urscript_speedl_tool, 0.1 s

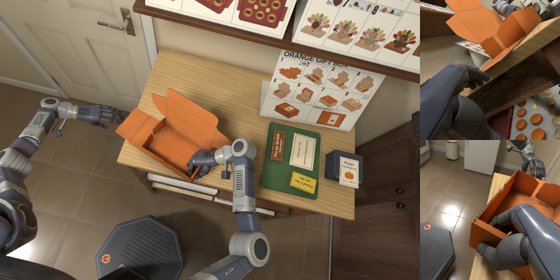R 32 933 207, -21 90 -37, -93 -7 37, 2, tips 22 40 123, 26 59 126, 4 56 124, -12 53 120, -28 52 109. L -333 1012 440, 66 75 -3, -75 66 4, 96, tips 15 12 123, 21 -105 124, 4 -106 125, -12 -107 121, -28 -104 102. Base. Camera 1876, 9 93 35, 100 -9 0

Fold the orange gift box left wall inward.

speedl(in_tool([-0.004, -0.001, 0.000, 0.00, 0.00, 0.00]), a=5) # right
rq_move(255) # right
set_thumb([0.000, 0.000, 0.000]) # right
set_index([0.000, 0.000, 0.000]) # right
set_middle([0.000, 0.000, 0.000]) # right
set_ring([0.000, 0.000, 0.000]) # right
set_little([0.000, 0.000, 0.000]) # right
speedl(in_tool([0.029, -0.058, 0.065, 0.17, 0.12, 0.08]), a=5) # left
rq_move(0) # left
set_thumb([0.000, 0.000, 0.000]) # left
set_index([0.000, 0.000, 0.000]) # left
set_middle([0.000, 0.000, 0.000]) # left
set_ring([0.000, 0.000, 0.000]) # left
set_little([0.000, 0.000, 0.000]) # left
set_base([0.000, 0.000, 0.00])
